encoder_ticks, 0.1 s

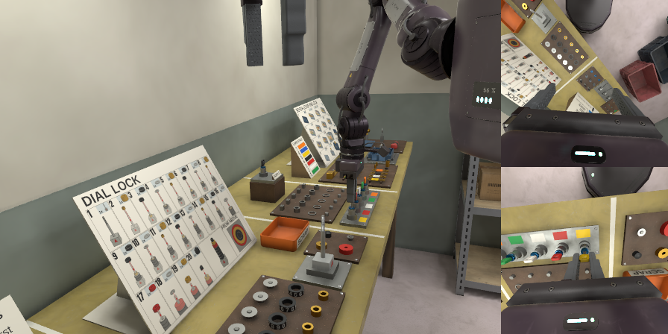R joints 26 128 -98 130 -20 -3 131, 94 -481 70, 0 0 -100, 70 72 0, 18. L joints 146 -10 -134 63 -77 72 147, 512 -5 476, 0 0 -100, 0 100 0, 110. Torso joints 800. Base. Camera 674 413 471, -28 -92 -27, -95 31 -6
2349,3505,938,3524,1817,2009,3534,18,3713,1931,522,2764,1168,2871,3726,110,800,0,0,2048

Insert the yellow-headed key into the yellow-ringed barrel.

2351,3474,923,3506,1830,1994,3533,0,3713,1930,521,2763,1168,2873,3725,110,799,0,0,2048
